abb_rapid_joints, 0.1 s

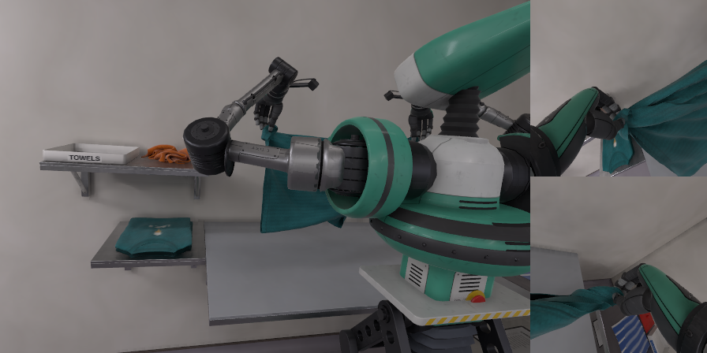R joints 122 53 -87 104 66 -115 76, 474 -294 1337, 4 -17 -98, 73 -67 14, 0, tips 17 47 121, 22 60 125, 4 57 124, -13 54 122, -27 56 110. L joints 87 69 -46 117 69 -88 40, 475 275 1334, 28 0 -96, -96 1 -28, 1, tips 16 -44 122, 18 -61 126, 3 -59 125, -12 -55 122, -28 -55 109. Torso joints 359. Base. Camera -476 514 1354, 95 -24 -19, -22 -97 9
T_ROB_R: MoveAbsJ [122.4,52.9,-87.5,103.6,66.1,-115.1,76.2], vmax, fine, tool0;
T_ROB_R: g_MoveTo 0.0;
T_ROB_R: Set_thumb [17.4,47.0,120.7];
T_ROB_R: Set_index [22.4,60.4,125.3];
T_ROB_R: Set_middle [3.9,57.3,124.2];
T_ROB_R: Set_ring [-12.5,54.2,121.6];
T_ROB_R: Set_little [-27.3,56.1,109.6];
T_ROB_L: MoveAbsJ [87.0,69.0,-45.7,117.3,69.3,-87.7,40.5], vmax, fine, tool0;
T_ROB_L: g_MoveTo 1.0;
T_ROB_L: Set_thumb [16.0,-44.4,121.8];
T_ROB_L: Set_index [18.2,-61.4,126.0];
T_ROB_L: Set_middle [3.1,-59.2,124.8];
T_ROB_L: Set_ring [-12.4,-54.6,122.2];
T_ROB_L: Set_little [-27.9,-55.5,109.5];
Set_torso [358.6];
Set_base [0.0,0.0,0.0];

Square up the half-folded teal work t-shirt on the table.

T_ROB_R: MoveAbsJ [132.8,49.0,-101.4,99.8,73.8,-115.6,84.9], vmax, fine, tool0;
T_ROB_R: g_MoveTo 0.2;
T_ROB_R: Set_thumb [19.5,68.3,108.8];
T_ROB_R: Set_index [19.9,43.0,118.9];
T_ROB_R: Set_middle [4.4,50.4,121.0];
T_ROB_R: Set_ring [-12.6,54.1,121.6];
T_ROB_L: MoveAbsJ [86.7,69.9,-45.4,118.5,69.7,-87.7,41.0], vmax, fine, tool0;
T_ROB_L: g_MoveTo 0.0;
T_ROB_L: Set_thumb [19.5,-69.2,108.6];
T_ROB_L: Set_index [19.4,-40.6,118.0];
T_ROB_L: Set_middle [4.2,-50.9,120.8];
T_ROB_L: Set_ring [-12.3,-54.0,122.0];
T_ROB_L: Set_little [-27.9,-55.4,109.5];
